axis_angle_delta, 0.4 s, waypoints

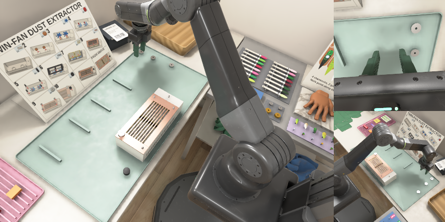R 658 -297 86, 0 0 -100, 1 -100 0, 40. Base. Camera 205 380 790, 21 -54 -82, -85 -51 12

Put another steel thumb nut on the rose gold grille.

position: 3.5 -7.1 -1.0; rotation: 0.00 -0.02 1.00 14.5
base: 0.0 0.0 0.0
